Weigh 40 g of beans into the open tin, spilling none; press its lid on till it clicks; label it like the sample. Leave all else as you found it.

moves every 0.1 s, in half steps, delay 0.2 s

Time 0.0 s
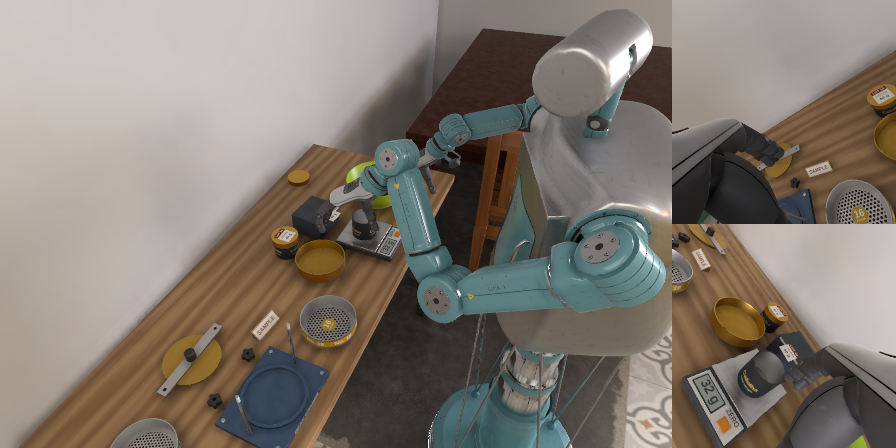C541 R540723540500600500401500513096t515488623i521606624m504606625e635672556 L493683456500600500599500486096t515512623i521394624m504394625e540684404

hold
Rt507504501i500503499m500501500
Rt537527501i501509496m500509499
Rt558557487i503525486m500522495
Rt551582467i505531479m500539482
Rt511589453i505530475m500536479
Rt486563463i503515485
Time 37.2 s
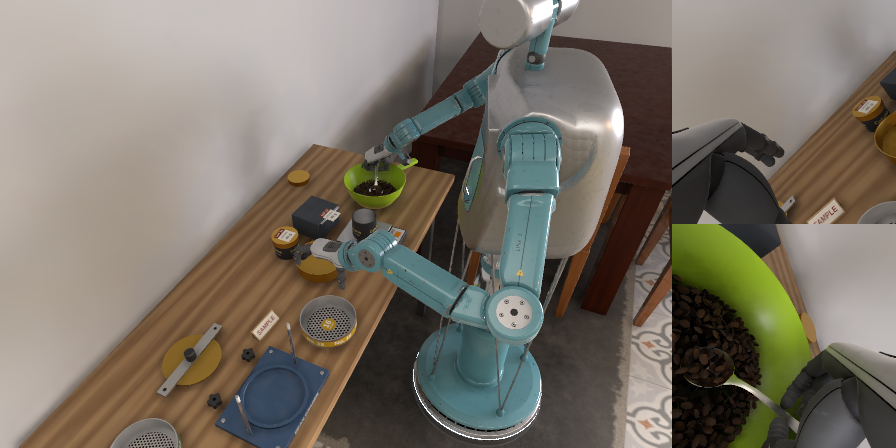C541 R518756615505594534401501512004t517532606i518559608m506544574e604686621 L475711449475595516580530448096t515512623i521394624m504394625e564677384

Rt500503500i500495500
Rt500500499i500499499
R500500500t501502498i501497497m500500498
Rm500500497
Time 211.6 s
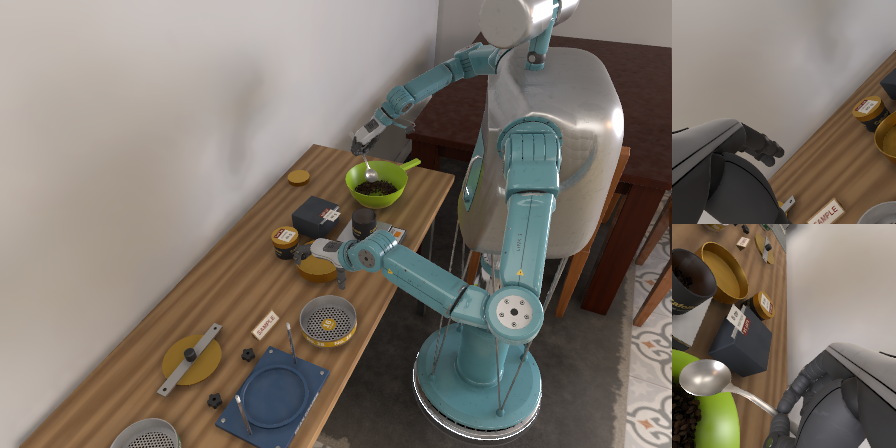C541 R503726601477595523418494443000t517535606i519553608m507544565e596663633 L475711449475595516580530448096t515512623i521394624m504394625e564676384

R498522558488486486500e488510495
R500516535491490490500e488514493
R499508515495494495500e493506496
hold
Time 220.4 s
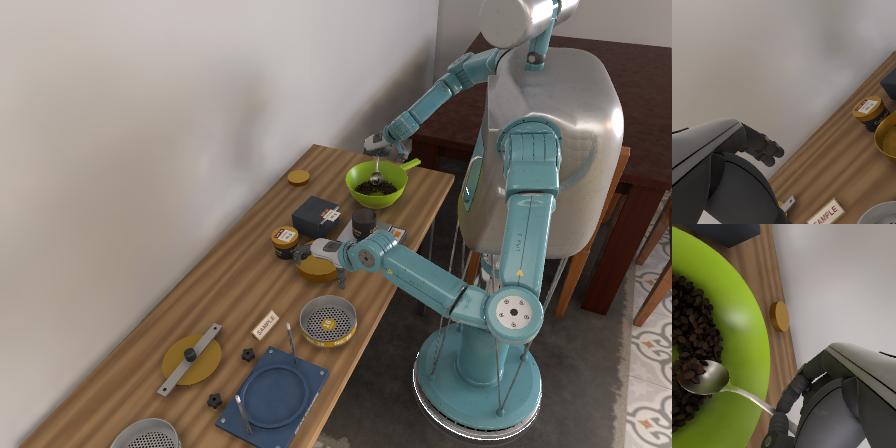C541 R519740616513585552402502521000t519536606i520553609m507545565e591673628 L475711449475595516580530448096t515512623i521394624m504394625e564677384

R508500498505488513500
R510502498508486515500
R510506498508486515500
R505522497507490511500
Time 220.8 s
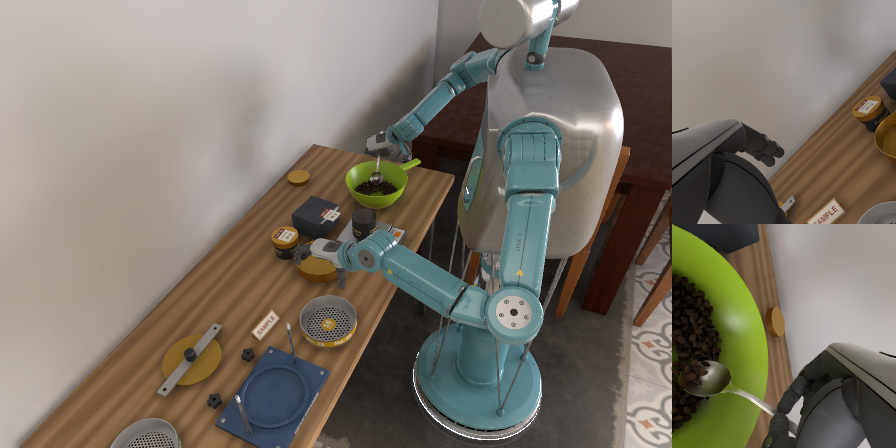C541 R520740616505584554401496515000t518535606i519553608m507545565e594672629 L475711449475595516580530448096t515512623i521394624m504394625e564677384

R501538494505496503500
R498540490
R497532486
R496522474496500501500
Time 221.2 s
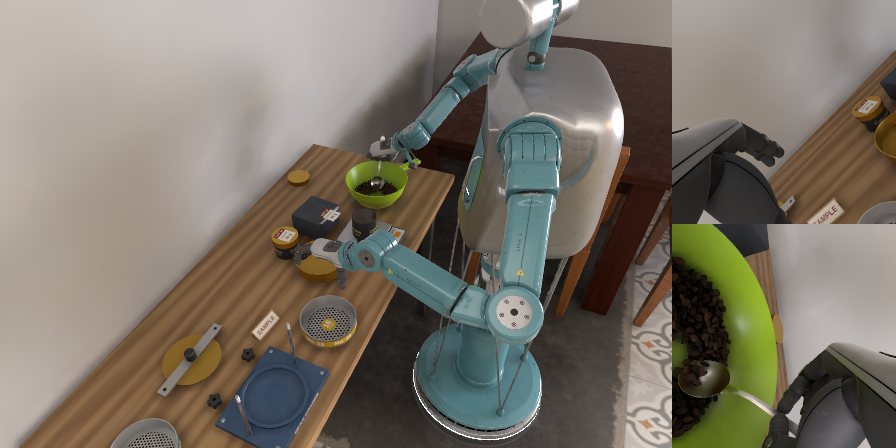C541 R520747615497581558401490509000t518535606i519553608m507545565e596676627 L475711449475595516580530448096t515512623i521394624m504394625e564677384

R493516465494500501500
R491510463492500502500
R491506463488500503500
R495506472481500505500
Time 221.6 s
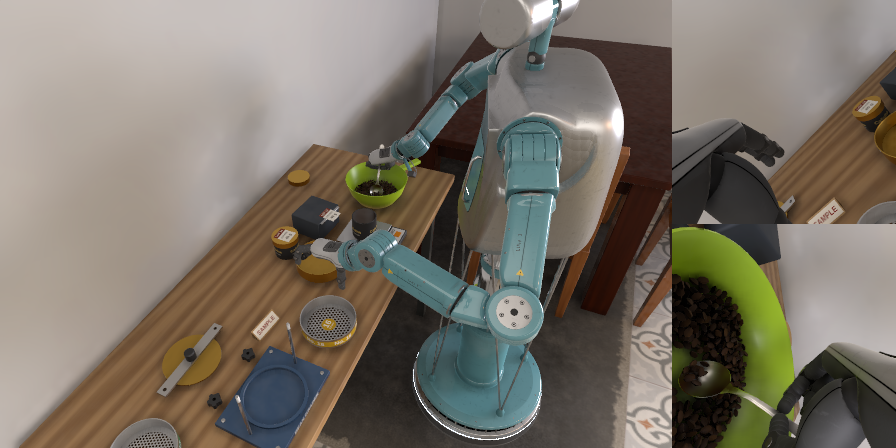C541 R518751608496583555401489510000t518535606i519553608m507545565e593680624 L475711448475595516580530448096t515512623i521394624m504394625e564677384

R498510484472500505500
R500514498465500507500e519478518
R501514506461500507500
R502506510463500509500
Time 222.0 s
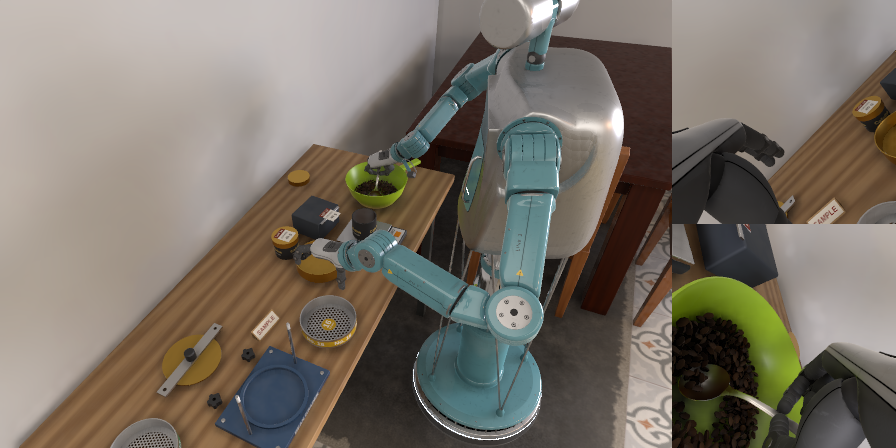C541 R517753604494591542401488511000t518535607i519553608m507545565e594680624 L475711449475595516580530448096t515512623i521394624m504394625e564677384

R502498510467500508500
R502490510469500508500
R502486510468500506500
R503480512468500506500
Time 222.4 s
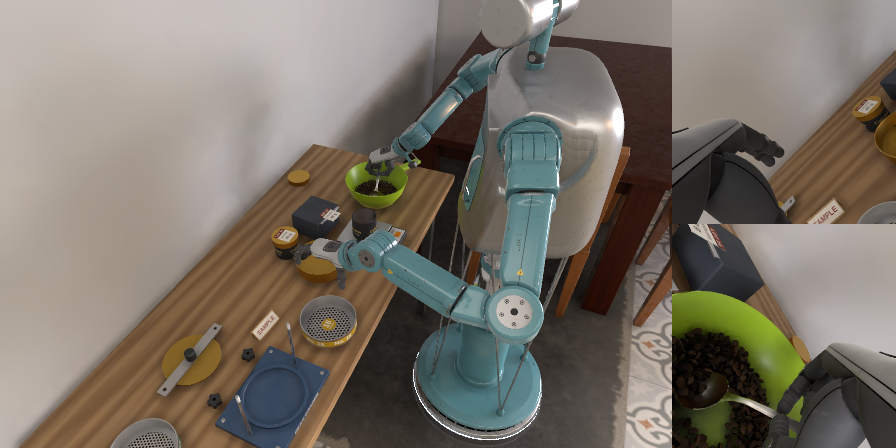C541 R518753605487598514402485516000t518535607i519553608m507545565e601674629 L475711449475595516580530448096t515512623i521394624m504394625e564676384

R501472514467500508500
R504466517467500508500
R506464523468500506500
R505466530468500506500
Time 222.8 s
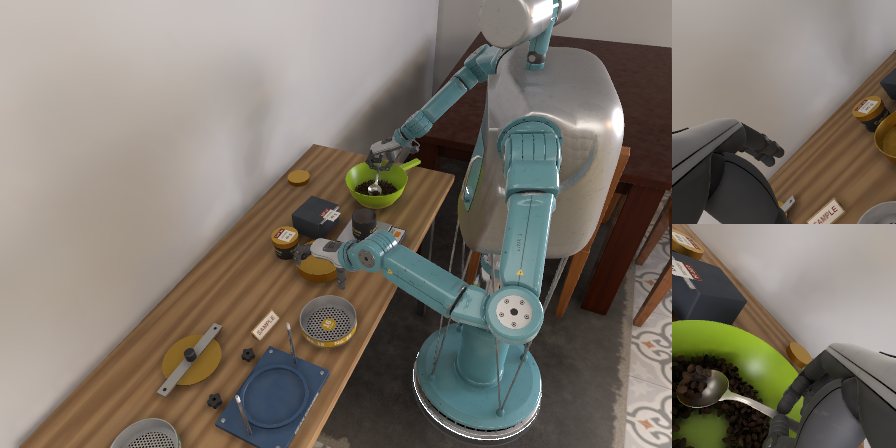C541 R518749606482598493403484519000t518535607i519553608m507545565e605669632 L475711449475595516580530448096t515512623i521394624m504394625e564676384

R506468534471500507500
R507474529477500506500
R505482521484500504500
R500492510490500502500
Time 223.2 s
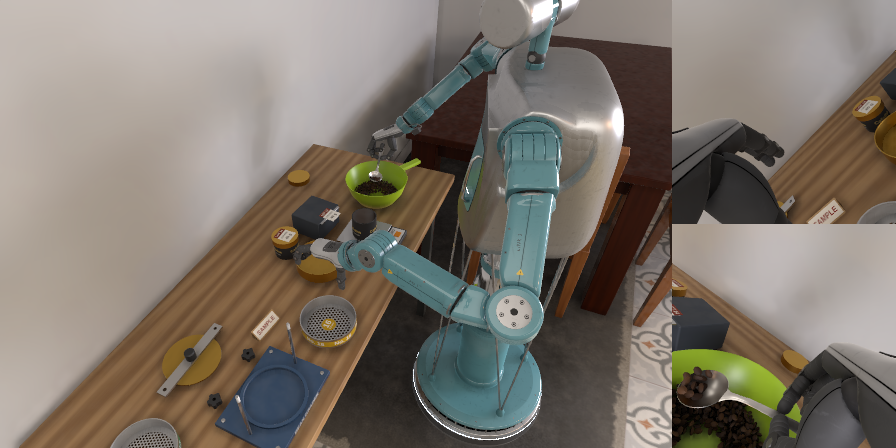C541 R519741612477593471404483523000t518535607i519553608m507545565e611659636 L475711449475595516580530448096t515512623i521394624m504394625e564676384

R500498502
R500500500
hold
hold
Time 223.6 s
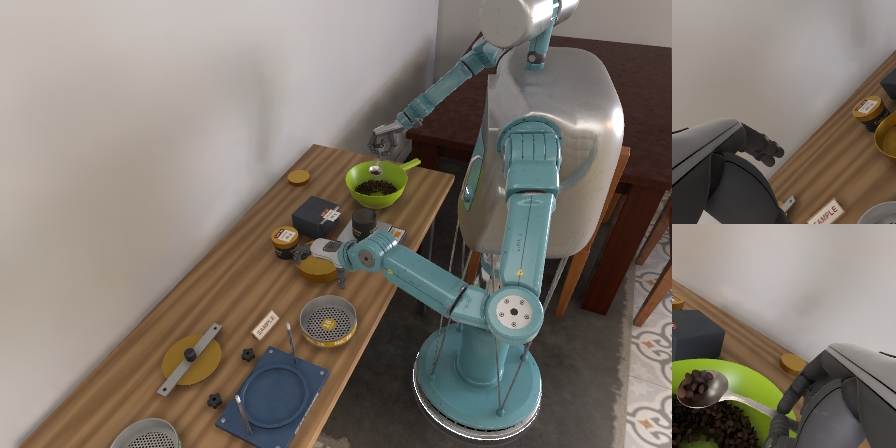C541 R520740613476591467404483523000t518535607i519553608m507545565e612658636 L475711449475595516580530448096t515512623i521394624m504394625e564676384

hold
hold
hold
hold
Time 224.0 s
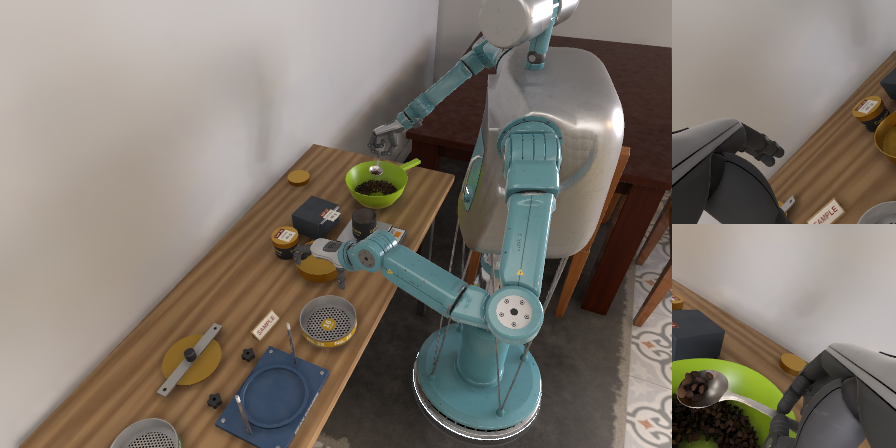C541 R520740614476591467404483523000t518535607i519553608m507545565e612658636 L475711449475595516580530448096t515512623i521394624m504394625e564676384

hold
hold
hold
hold
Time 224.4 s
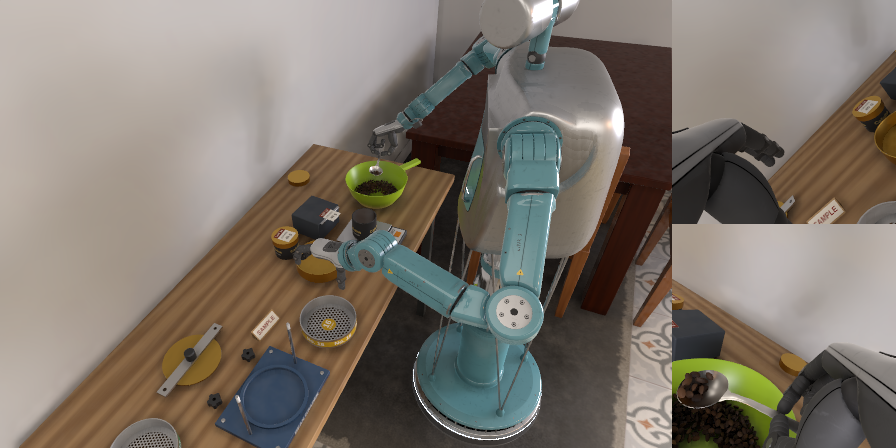C541 R520740613476591467404483523000t518535607i519553608m507545565e612658636 L475711449475595516580530448096t515512623i521394624m504394625e564676384

hold
hold
hold
hold
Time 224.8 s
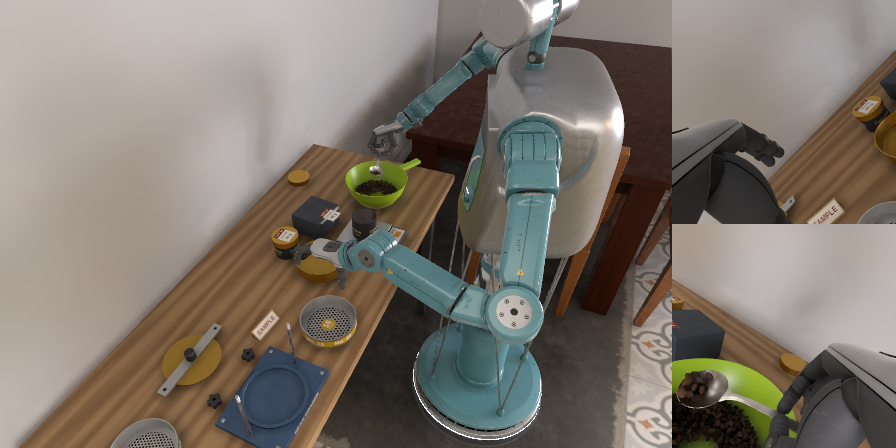C541 R520740613476591467404483523000t518535607i519553608m507545565e612658636 L475711449475595516580530448096t515512623i521394624m504394625e564676384

hold
hold
hold
hold
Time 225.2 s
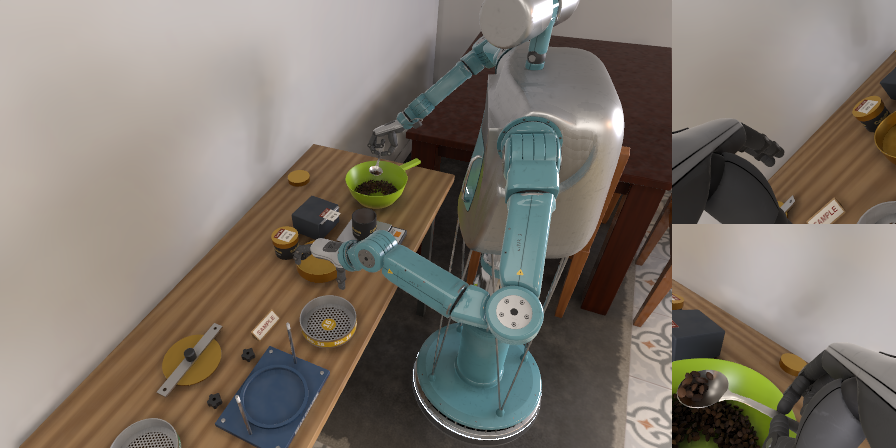C541 R520740613476591467404483523000t518535607i519553608m507545565e612658636 L475711449475595516580530448096t515512623i521394624m504394625e564676384

hold
hold
hold
hold
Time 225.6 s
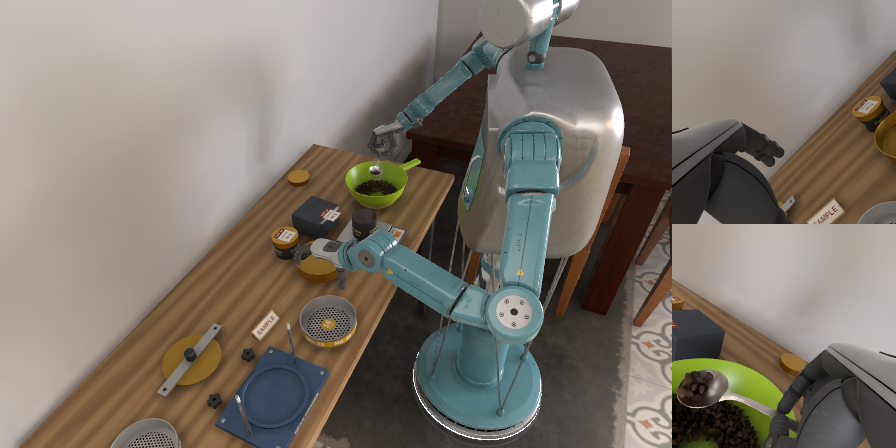C541 R520740613476591467404483523000t518535607i519553608m507545565e612658636 L475711449475595516580530448096t515512623i521394624m504394625e564676384

hold
hold
hold
hold
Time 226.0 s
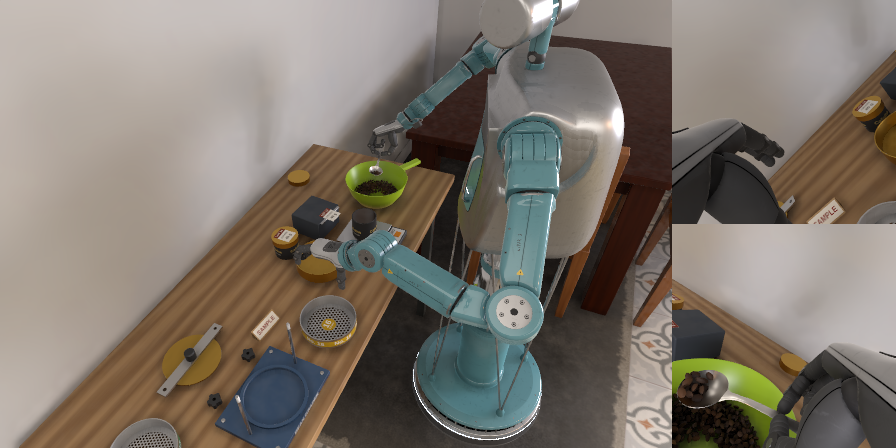C541 R520740613476591467404483523000t518535607i519553608m507545565e612658636 L475711449475595516580530448096t515512623i521394624m504394625e564676384

Ri501497498
hold
hold
R500500498
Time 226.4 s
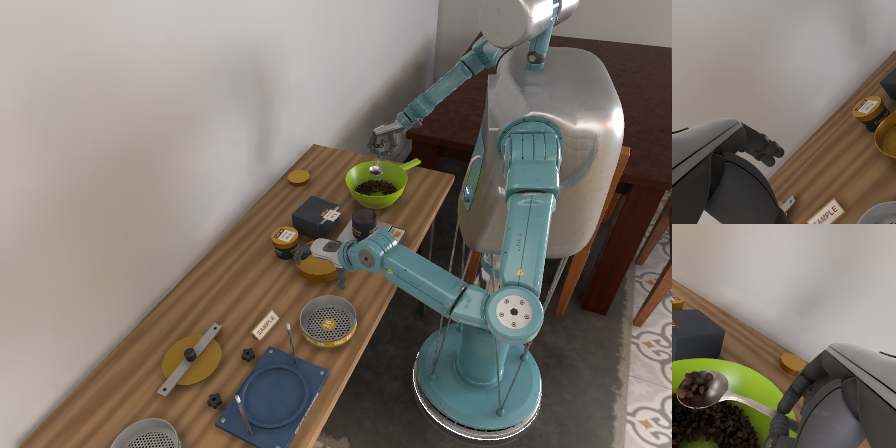C541 R520740613476591467404483523000t518535607i519553608m507545565e612658636 L475711449475595516580530448096t515512623i521394624m504394625e564676384

R496498493499496496500
R493496487497490495500
R487492479495486495500
R486492466494484493500
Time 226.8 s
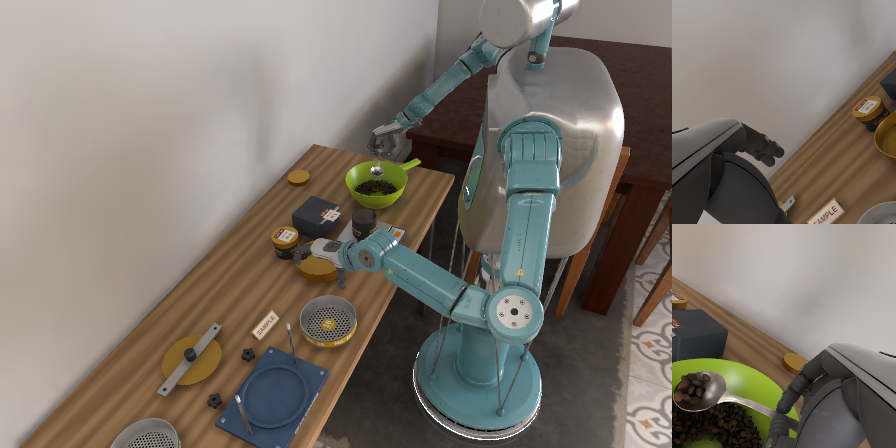C541 R519739612478591466403485521000t518535607i519553608m507545565e610658636 L475711449475595516580530448096t515512623i521394624m504394625e564676384

R479492456494484491500
R472492443491480490500
R467492430491476490500
R458496411491474490500
